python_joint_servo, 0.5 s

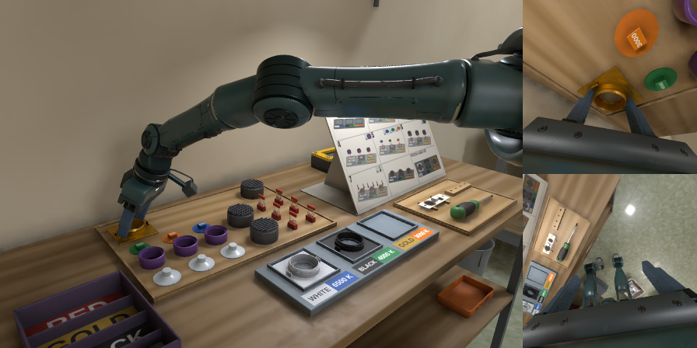R joints 117 36 -92 105 -65 97 -109, 399 -119 312, 0 0 -100, 0 -100 0, 110. L joints 92 85 -137 40 -69 43 37, 247 853 27, 6 40 -91, -99 15 0, 57. Torso joints 399. Base. Camera -494 521 447, 93 7 -37, 8 -100 1
right.servo_j([2.041, 0.623, -1.605, 1.840, -1.137, 1.698, -1.904])
right.gripper.move(0.110)
left.servo_j([1.612, 1.487, -2.393, 0.697, -1.201, 0.747, 0.644])
left.gripper.move(0.057)
torso.move(0.399)
base.move(0.000, 0.000, 0.000)

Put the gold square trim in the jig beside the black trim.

right.servo_j([2.050, 0.625, -1.616, 1.842, -1.132, 1.691, -1.907])
left.servo_j([1.628, 1.761, -1.895, 1.196, -1.843, 1.060, 0.987])
left.gripper.move(0.052)
